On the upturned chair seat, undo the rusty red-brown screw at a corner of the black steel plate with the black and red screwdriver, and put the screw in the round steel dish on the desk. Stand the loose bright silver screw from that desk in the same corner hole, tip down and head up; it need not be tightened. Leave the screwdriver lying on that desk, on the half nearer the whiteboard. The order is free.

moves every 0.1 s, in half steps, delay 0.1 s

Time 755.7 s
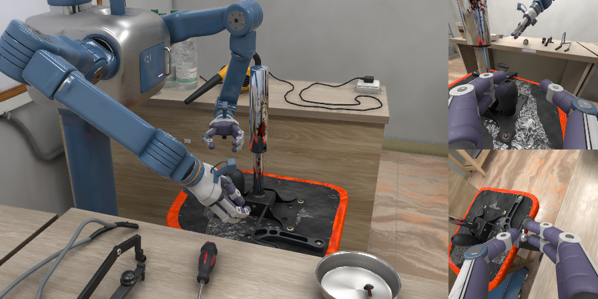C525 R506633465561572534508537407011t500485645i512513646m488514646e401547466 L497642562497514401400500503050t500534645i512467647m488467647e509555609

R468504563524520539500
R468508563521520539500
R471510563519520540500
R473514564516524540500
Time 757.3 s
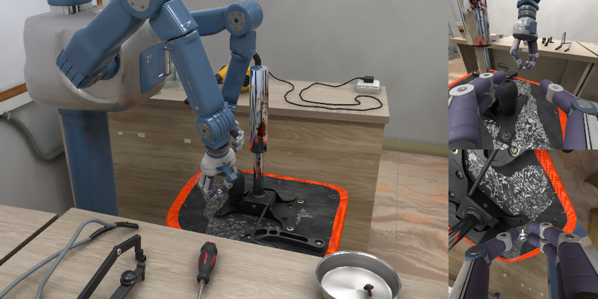C525 R495657519500596530411514456011t500485645i512513646m488514646e461526513 L497642562497514401400500503050t500534645i512467647m488467647e509555609

R496540541496514509500
R496538534498508506500
R497536525
R499534519
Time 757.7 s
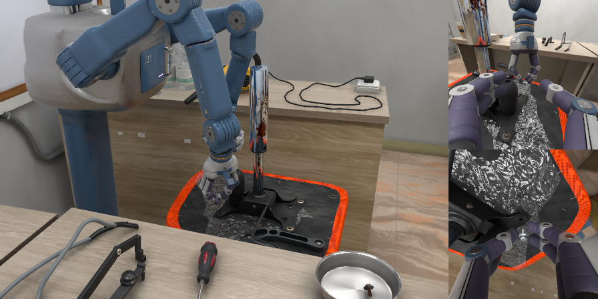C525 R494664526495596527407506463011t500485645i512513646m488514646e468531521 L497642562497514401400500503050t500534645i512467647m488467647e509555609

R498528513
R496520509
R495514507
R498510503
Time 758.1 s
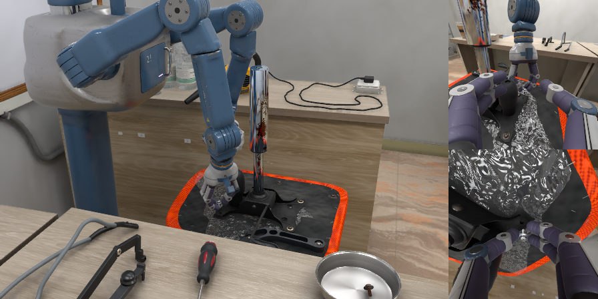C525 R494671528495596527407505463011t500485645i512513646m488514646e472536523 L497642562497514401400500503050t500534645i512467647m488467647e509555609

hold
hold
hold
hold
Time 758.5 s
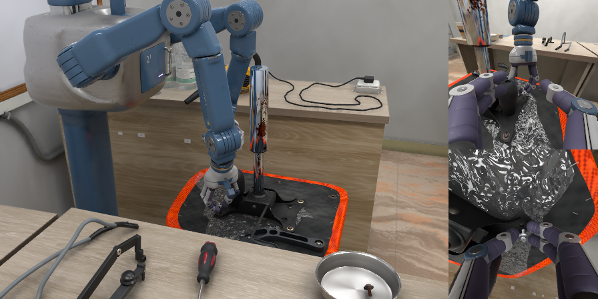C525 R494672528495596527407505463011t500485645i512513646m488514646e472537523 L497642562497514401400500503050t500534645i512467647m488467647e509555609

hold
hold
R499500504
hold
R497500505
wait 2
R498502506499502497500
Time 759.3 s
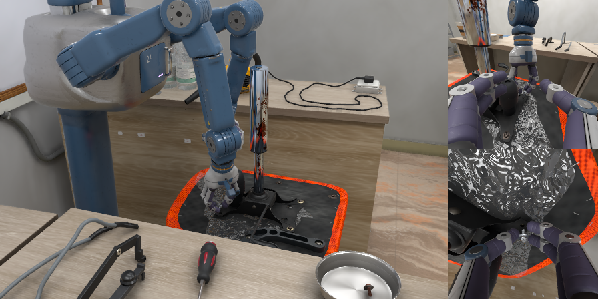C525 R495672528495596527407505463011t500485645i512513646m488514646e472537523 L497642562497514401400500503050t500534645i512467647m488467647e509555609

R501506506498502496500
R498508506
R497508505
R497506505501500498500
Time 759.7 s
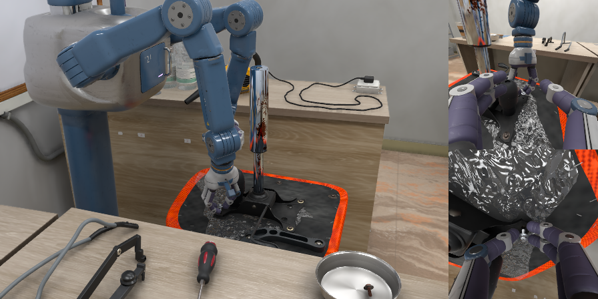C525 R495674528496597526407506463011t500485645i512513646m488514646e473539524 L497642562497514401400500503050t500534645i512467647m488467647e509555609

R497504505
R497502505
hold
hold
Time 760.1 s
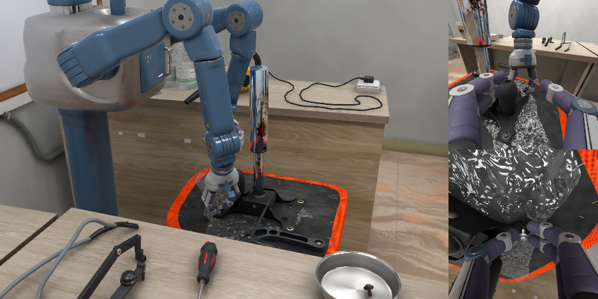C525 R495675528497597526407507463011t500485645i512513646m488514646e473539523 L497642562497514401400500503050t500534645i512467647m488467647e509555609

hold
R495502504
R495504504
R497506505
R497506505
hold
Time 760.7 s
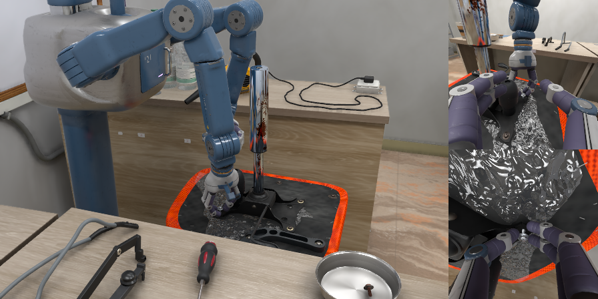C525 R495676528497596526407507464011t500485645i512513646m488514646e474540523 L497642562497514401400500503050t500534645i512467647m488467647e509555609

R495498504 L497498501
hold
R497500505
hold
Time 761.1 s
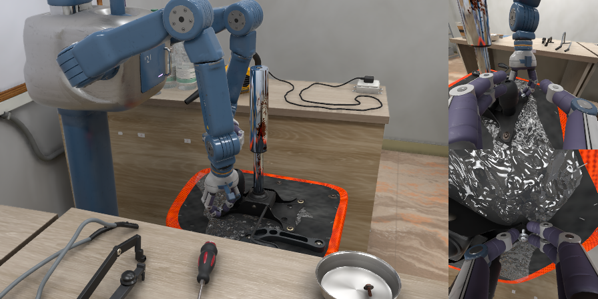C525 R495676528497597526407507464011t500486645i512513646m488515646e474540523 L497642562497514401400500503050t500534645i512467647m488467647e509555609

hold
hold
hold
R494500505503500495500
R494500505504500491500
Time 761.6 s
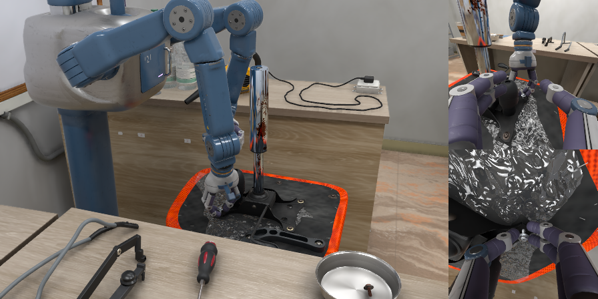C525 R495676528498596527407508463011t500486645i512513646m488515646e474540522 L497642562497514401400500503050t500534645i512467647m488467647e509555609

R491502506505500489500
R492502504505500489500
R492502504
R494502505501502496500
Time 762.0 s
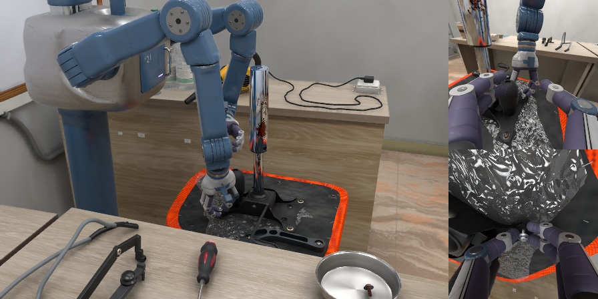C525 R495676528504596529408515464011t500486645i512513646m488515646e473540519 L497642562497514401400500503050t500534645i512467647m488467647e509555609

R494502505
hold
hold
Rt500501500m500498500
Rt500501500m500499500
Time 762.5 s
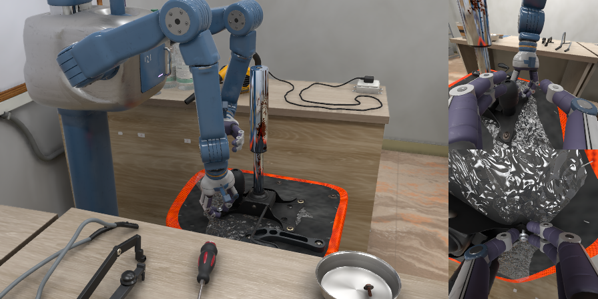C525 R495676528505596529408515464011t500486645i512513646m488515646e472540518 L497642562497514401400500503050t500534645i512467647m488467647e509555609

Rt500498500i500502500m500502500
hold
Rt500498500
hold
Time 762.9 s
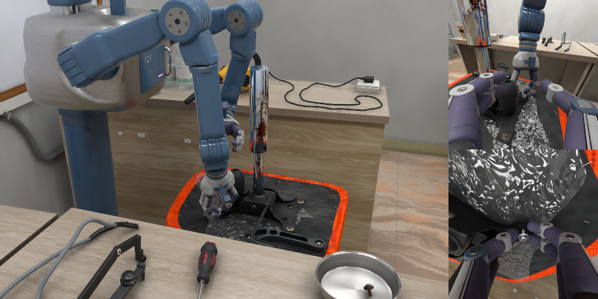C525 R494677528505596529408515464013t500485645i512515646m488516647e472540518 L497642562497514401400500503050t500534645i512467647m488467647e509555609

Rt500497500i500501500
hold
R495500507t500497501
hold
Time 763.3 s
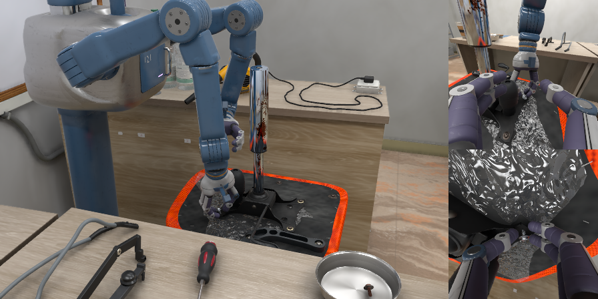C525 R495677528505596529408515464015t500484644i512516646m488517647e472540518 L497642562497514401400500503050t500534645i512467647m488467647e509555609

Rt500498501
hold
R495500504
hold
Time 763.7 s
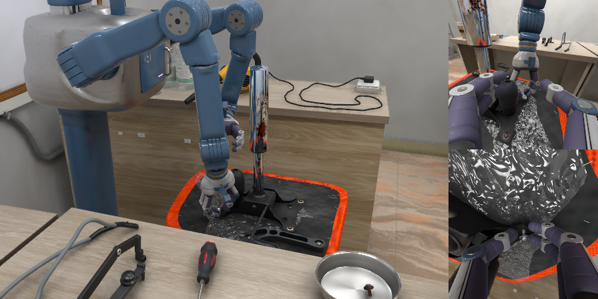C525 R495676528505596529408515464016t500483645i512516646m488517647e472540518 L497642562497514401400500503050t500534645i512467647m488467647e509555609

hold
hold
hold
hold
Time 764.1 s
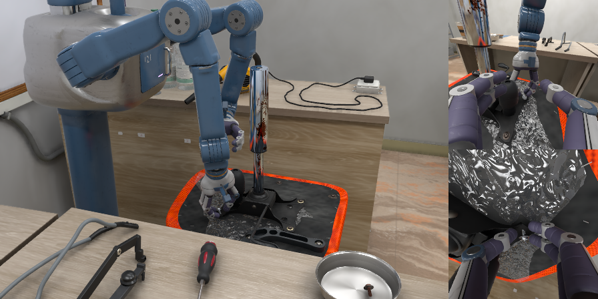C525 R495676528505596529408515464017t500482645i512516646m488517647e472540518 L497642562497514401400500503050t500534645i512467647m488467647e509555609

hold
R495496504t500488500i500510500m500510500
R495488504t500473500i500522501m500522500
R494480505500504500500t500474500i500524501m500523500
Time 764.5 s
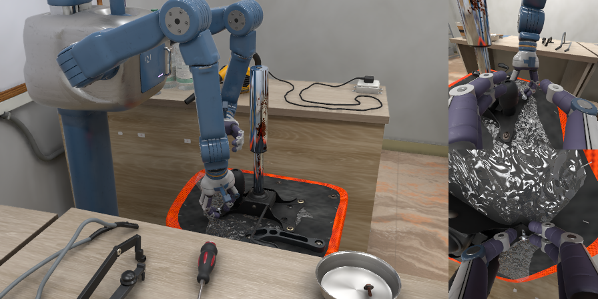C525 R495676528505596529408515464027t500476646i512520646m488521647e472539518 L497642562497514401400500503050t500534645i512467647m488467647e509555609

R492476509499508502500t500485500i500517500
R487480515496516502500t500496500
R485488521495522504500t500501500
R483494527495524504500
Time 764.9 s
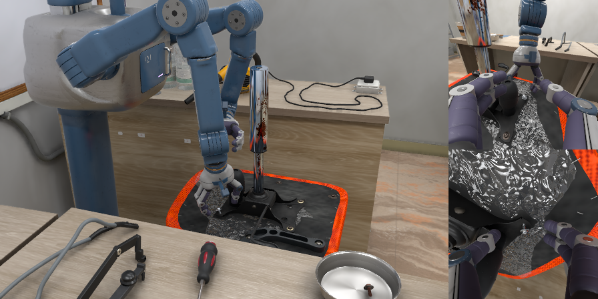C525 R494672529505596527405513472067t500456646i512541647m488540647e471535523 L497642562497514401400500503050t500534645i512467647m488467647e509555609

R484498530495526504500
R480504532495528504500
R479510530495528504500
R480512525495524504500
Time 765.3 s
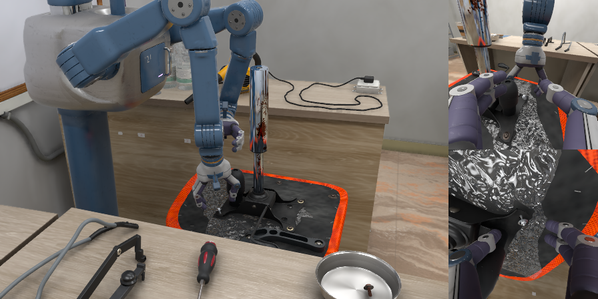C525 R492671534507597522401509490066t500457646i512541647m488541647e473534534 L497642562497514401400500503050t500534645i512467647m488467647e509555609

R484514520496518502500
R486518513
R490520508500502500500
R493520503
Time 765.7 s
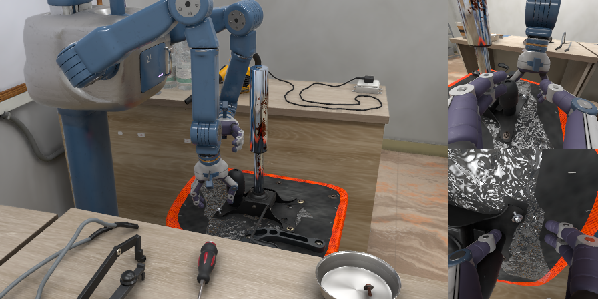C525 R491674536507598518400507500066t500457646i512541647m488541647e475537539 L497642562497514401400500503050t500534645i512467647m488467647e509555609

R493516503
R491508503
hold
hold
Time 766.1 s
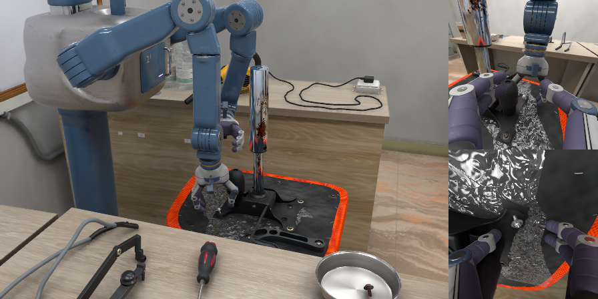C525 R491677536507598518400507500066t500457646i512541647m488541647e476539538 L497642562497514401400500503050t500534645i512467647m488467647e509555609

R489502505
Rt500505500i500495500m500495500
hold
Rt500505500i500495500m500495500
Rt500505500i500495500m500495500
